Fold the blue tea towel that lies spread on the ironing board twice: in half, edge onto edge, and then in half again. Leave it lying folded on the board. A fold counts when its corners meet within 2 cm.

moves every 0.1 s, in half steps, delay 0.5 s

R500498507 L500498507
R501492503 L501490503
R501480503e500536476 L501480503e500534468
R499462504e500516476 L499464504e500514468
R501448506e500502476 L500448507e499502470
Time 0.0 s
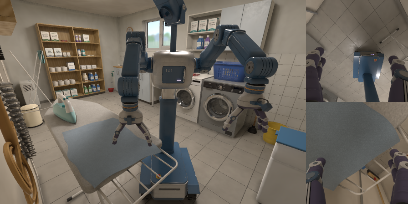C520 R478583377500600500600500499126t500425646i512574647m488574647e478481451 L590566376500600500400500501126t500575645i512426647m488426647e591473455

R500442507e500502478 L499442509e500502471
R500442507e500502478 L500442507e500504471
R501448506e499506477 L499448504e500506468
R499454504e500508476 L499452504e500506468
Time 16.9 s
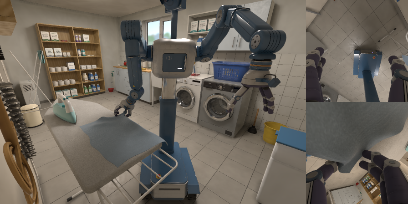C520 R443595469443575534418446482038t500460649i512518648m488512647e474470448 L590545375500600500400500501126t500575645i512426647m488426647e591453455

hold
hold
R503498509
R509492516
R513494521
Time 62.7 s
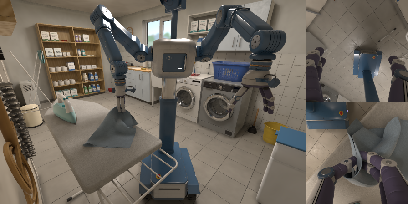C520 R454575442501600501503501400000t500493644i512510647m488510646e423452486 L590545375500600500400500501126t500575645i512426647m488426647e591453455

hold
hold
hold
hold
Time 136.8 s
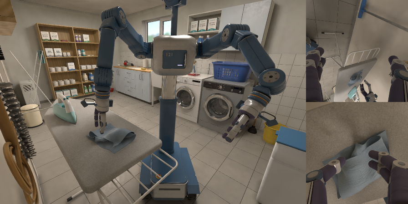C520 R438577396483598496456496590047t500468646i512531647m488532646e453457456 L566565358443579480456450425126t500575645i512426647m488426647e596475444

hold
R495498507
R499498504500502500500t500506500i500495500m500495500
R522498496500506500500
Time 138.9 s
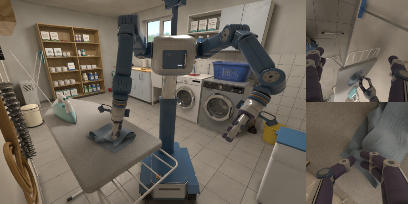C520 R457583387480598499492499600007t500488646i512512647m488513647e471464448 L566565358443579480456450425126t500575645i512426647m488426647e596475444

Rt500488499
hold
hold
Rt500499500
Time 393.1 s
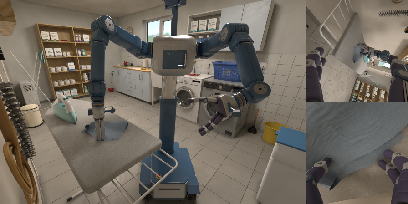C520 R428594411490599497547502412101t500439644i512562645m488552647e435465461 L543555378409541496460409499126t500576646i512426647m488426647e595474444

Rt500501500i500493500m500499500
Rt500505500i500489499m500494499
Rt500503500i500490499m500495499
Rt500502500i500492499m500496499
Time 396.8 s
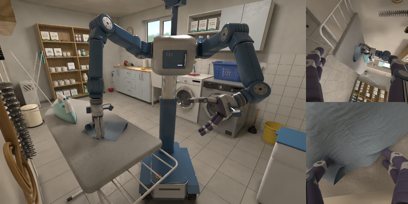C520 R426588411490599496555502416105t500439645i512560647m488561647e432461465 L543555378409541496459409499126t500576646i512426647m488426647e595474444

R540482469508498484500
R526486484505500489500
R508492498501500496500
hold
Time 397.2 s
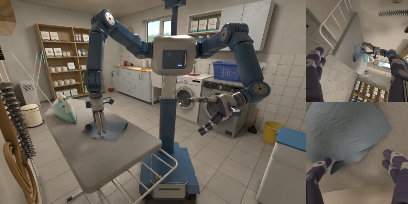C520 R433581406498600501555502417105t500439645i512560647m488561647e439459461 L543555378409541496459409499126t500576646i512426647m488426647e595474444

hold
hold
hold
R498500511500486500500
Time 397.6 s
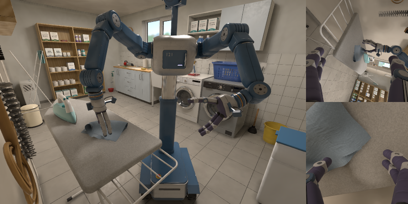C520 R441578399507600506556501417105t500439645i512560647m488561647e445461457 L543555378409541496459409499126t500576646i512426647m488426647e595474444

R500502514501470498500
R500502517503462499500
R502502516502462501500
R502504516502462501500
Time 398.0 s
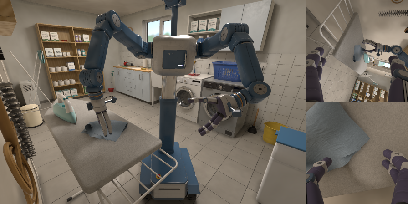C520 R440578399508600505557500418105t500439645i512560647m488561647e444461457 L543555378409541496459409499126t500576646i512426647m488426647e595474444

R502504516503462499500
R502502516503462499500
R502502516501462498500
R502504518500462500500
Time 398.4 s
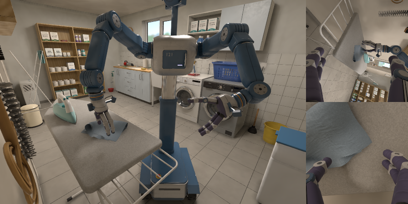C520 R441579401507599508572500431105t500439645i512560647m488561647e445461457 L543555378409541496459409499126t500576646i512426647m488426647e595474444

R502504518502462501500
R502502516503462499500
R502502516503462499500
R502504516501464498500
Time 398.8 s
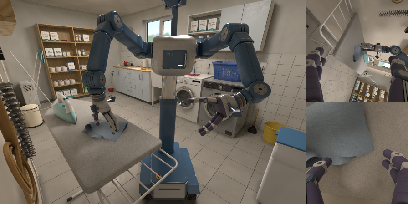C520 R442580403506599511589500454105t500439645i512560647m488561647e446461456 L543555378409541496459409499126t500576646i512426647m488426647e595474444

R502504516501464498500
R502502516501462498500
R502502516502462501500
R502502516502462501500
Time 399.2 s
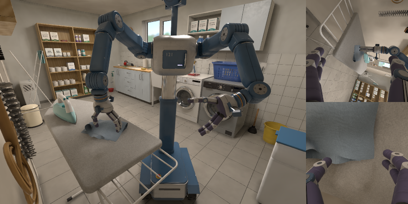C520 R443582405503599513598499480105t500439645i512560647m488561647e448461456 L543555378409541496459409499126t500576646i512426647m488426647e595474444

R502502516502464501500
R501500513500478500500
hold
hold
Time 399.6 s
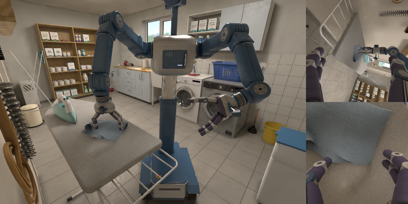C520 R444583407501599514600498508105t500439645i512560647m488561647e449461455 L543555378409541496459409499126t500576646i512426647m488426647e595474444

hold
R497498505t500498500i500501501m500486501
Rm500482502
Ri500502501m500482501
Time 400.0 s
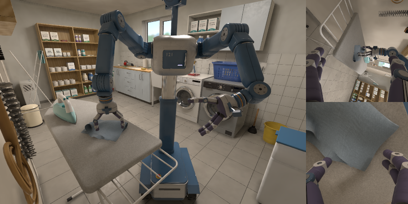C520 R445584409498599515596498528105t500439645i512560647m488561647e450460455 L543555378409541496459409499126t500576646i512426647m488426647e595474444

Ri500503501m500482500
Ri500504501m500482499
Ri500504500m500483498
Ri500506499
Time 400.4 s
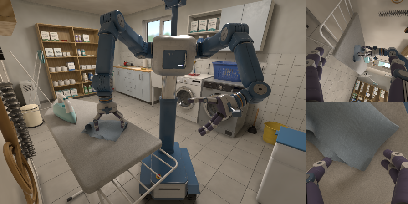C520 R445584409498599515596498528102t500437645i512561647m488551648e450460455 L543555378409541496459409499126t500576646i512426647m488426647e595474444

Ri500506499m500494499
Ri500506499
Ri500505499
Rt500499500
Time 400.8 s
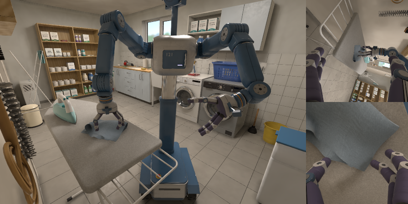C520 R445584409498599515596498528095t500437645i512566648m488530648e450460455 L543555378409541496459409499126t500576646i512426647m488426647e595474444

hold
R495500507
R495510507
R497520505
R497524505
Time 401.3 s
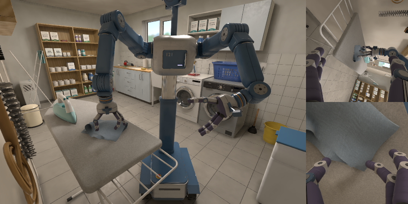C520 R445584409498599515596498528096t500436645i512574647m488525646e450460455 L543555378409541496459409499126t500576646i512426647m488426647e595474444

R497522505
R495518507
R497514505
R497512505
R497510505
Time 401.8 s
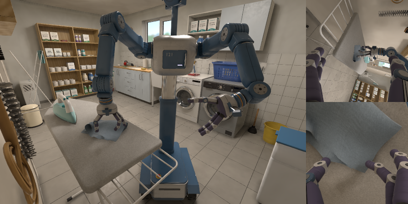C520 R445587408498599515596498528097t500436645i512574647m488525646e451463453 L543555378409541496459409499126t500576646i512426647m488426647e595474444

R495510507
R495510507500502500500
hold
hold
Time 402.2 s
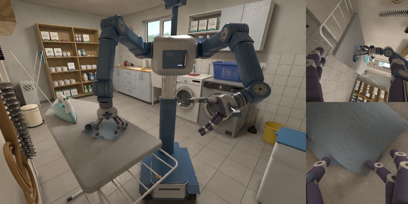C520 R445591408498599515596498528097t500436645i512574647m488525646e451466452 L543555378409541496459409499126t500576646i512426647m488426647e595474444

hold
R497502505
hold
hold
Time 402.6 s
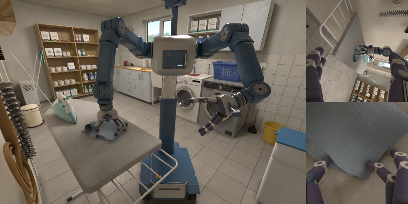C520 R445593408499599515596497527097t500436645i512574647m488524646e451468451 L543555378409540496460409499126t500576646i512426647m488426647e595474444

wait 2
Rt500514501
Rt500516502
Rt500516501
Rt500513500
Rt500511499
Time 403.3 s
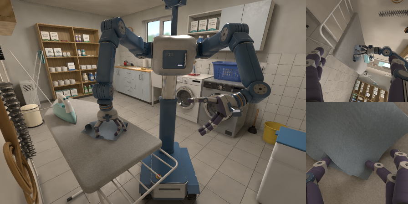C520 R445593408499599515596497527097t500435645i512574647m488524646e451468451 L543555378409540496460409499126t500576646i512426647m488426647e595474444

hold
hold
hold
hold
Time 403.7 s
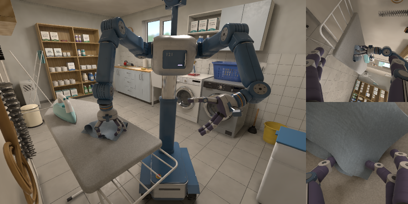C520 R445593408499599514596497527083t500449646i512574647m488524646e451468451 L543555378409541496459409499126t500576646i512426647m488426647e595474444

Rt500502500
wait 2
R494498505502500494500
R492494504505500486500
R492492504506500480500
R492490504506500480500
R494490505506502480500
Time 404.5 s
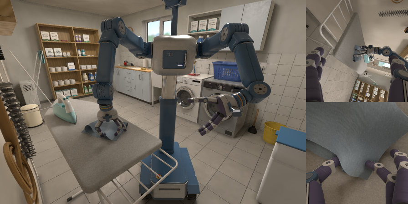C520 R445593408499599515596497527076t500456646i512574647m488524646e451468451 L543555378409541496460409499126t500576646i512426647m488426647e595474444

R493492507506502480500
R493492507507500478500
R493490507506500480500
R495494507503500488500
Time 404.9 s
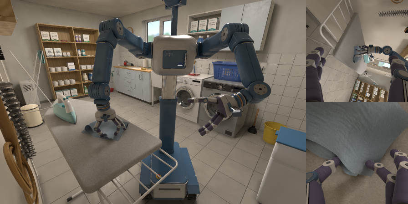C520 R444592408509598517595487527076t500456646i512574647m488525646e447470452 L543555378409541496459409499126t500576646i512426647m488426647e595474444

hold
hold
hold
R496476502501502503500
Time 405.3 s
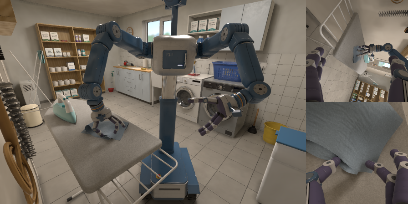C520 R444590408523595522592472526075t500457646i512574647m488525646e443474453 L543555378409541496459409499126t500576646i512426647m488426647e595474444

R496456495499502504500
R509450487497502512500
R523460484496500517500
R522474489497500515500
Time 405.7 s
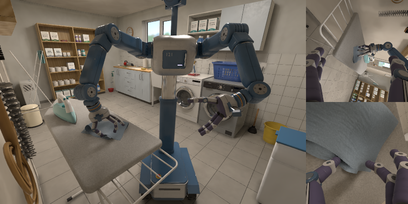C520 R444590408526594523591468526075t500457646i512574647m488525646e443474453 L543555378409541496459409499126t500576646i512426647m488426647e595474444

hold
hold
hold
hold
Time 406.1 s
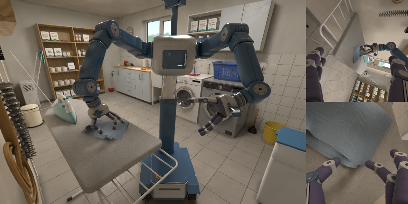C520 R445583405521595521593473526075t500457646i512574647m488525646e446467454 L543555378409541496459409499126t500576646i512426647m488426647e595474444

hold
Rt500487500i500505498m500515501
Rt500488500m500517502
Rt500488500m500518502
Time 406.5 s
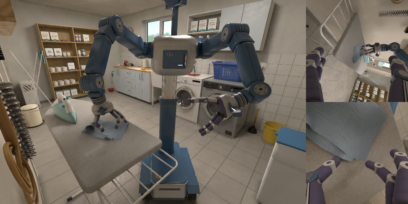C520 R447581404517596520594478527075t500458646i512574647m488525646e448466453 L543555378409540496460409499126t500576646i512426647m488426647e595474444

Rt500492500m500518500
Rt500493500m500518499
Rt500493500m500517498
Rt500494500m500512499
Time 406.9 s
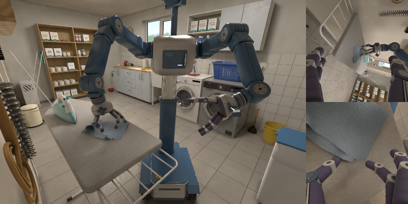C520 R447581404517596520594478527084t500452646i512576646m488530647e448466453 L543555378409540496460409499126t500576646i512426647m488426647e595474444

Rt500494500m500509500
Rt500495500m500507500
Rm500507500
Rm500507499
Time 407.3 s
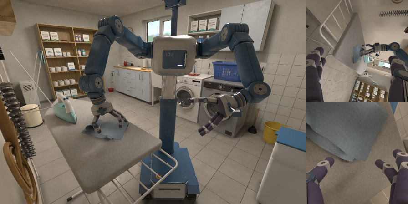C520 R447581404517596520594478527107t500441646i512579645m488552648e448466453 L543555378409541496459409499126t500576646i512426647m488426647e595474444

Rm500507499
R495496507m500507499
R483496508503494507500m500506499
R469498510507486514500m500507498
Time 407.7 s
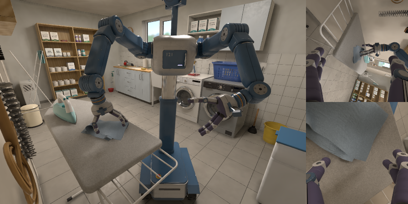C520 R447581404517596520594478527120t500434646i512579645m488564647e448466453 L543555378409541496459409499126t500576646i512426647m488426647e595474444

R462498513509482518500m500505498
R462496513508482520500
R462496513506482519500
R462496513508482517500
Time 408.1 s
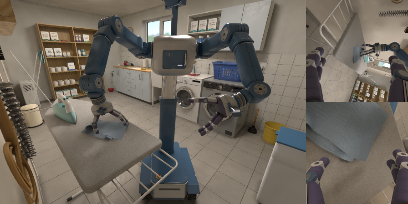C520 R447581404517596521594478527126t500433646i512579645m488573646e448466453 L543555378409541496459409499126t500576646i512426647m488426647e595474444

R461496515509482518500
R464496514509484518500
R476496510504490512500
hold
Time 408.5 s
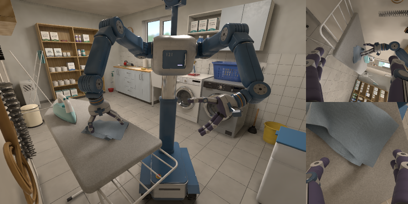C520 R439581405502596527592487538126t500433646i512579645m488579644e449468452 L543555378409541496459409499126t500576646i512426647m488426647e595474444

R495496507501500503500
hold
R498498506
Rt500502499i500494502m500493502
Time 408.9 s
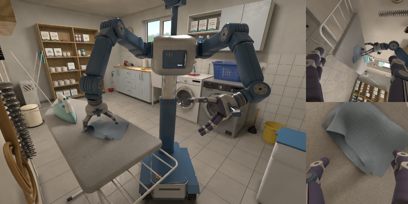C520 R432581407488594532587495548126t500433646i512579645m488579644e451469451 L543555378409541496459409499126t500576646i512426647m488426647e595474444

Rt500511502m500492502
Rt500523505i500492503m500490504
Rt500523504i500492502m500490503
Rt500523502i500493501m500491502
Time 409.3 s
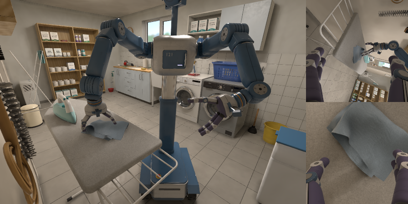C520 R431581407487594532587496549126t500433646i512579645m488579644e451469451 L543555378409541496459409499126t500576646i512426647m488426647e595474444

Rt500523500i500494501
Rt500523498i500494500m500495500
Rt500522497i500494500m500495500
Rt500518496i500494500m500495500
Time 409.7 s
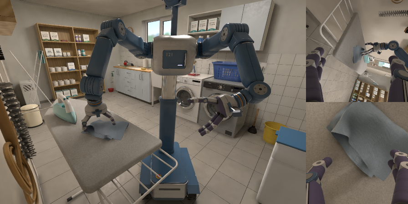C520 R432581407487594532587496549107t500447649i512572647m488571647e451469451 L543555378409541496459409499126t500576646i512426647m488426647e595474444

Rt500513496i500494500m500494500
Rt500506498i500493500m500494500
Ri500493499m500495499
Ri500494499m500495499
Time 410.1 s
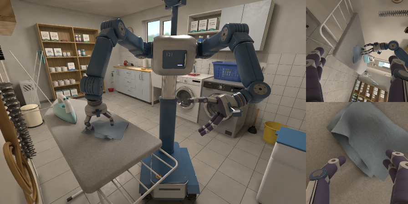C520 R432581407487594532587496549071t500475649i512564648m488562648e451469451 L543555378409541496459409499126t500576646i512426647m488426647e595474444

R494498508i500494499m500495499
R487504515504492505500i500495499m500495499
R478512521508484510500
R474516524508480513500
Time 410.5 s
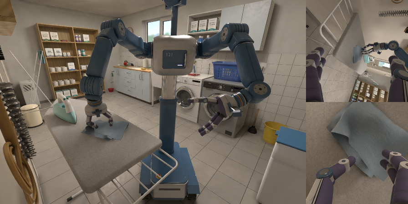C520 R432581407487594532587496549049t500489646i512556648m488555648e451469451 L543555378409541496459409499126t500576646i512426647m488426647e595474444

R471516524507478514500
R471516524508478513500
R474514524508480513500
R482508519506488509500
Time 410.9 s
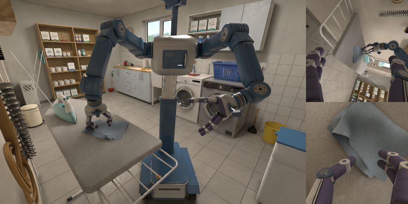C520 R430582408484593533585496552043t500489646i512549647m488549647e451470451 L543555378409541496459409499126t500576646i512426647m488426647e595474444

hold
hold
hold
R492498512
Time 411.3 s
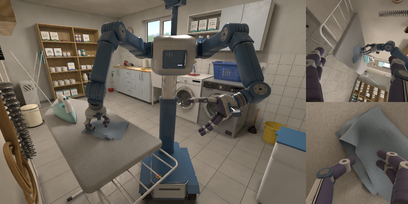C520 R425586411471589535576500564042t500489646i512548646m488548647e452473449 L543555378409541496459409499126t500576646i512426647m488426647e595474444

R487502515
R484504520
R485502521
R485500521
R486500520
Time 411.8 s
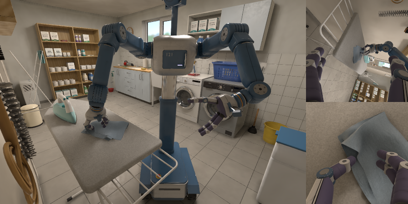C520 R423587412467588535574500567042t500489646i512548646m488548647e452473449 L543555378409541496459409499126t500576646i512426647m488426647e595474444

R486500520
R486500520
R490498518
hold
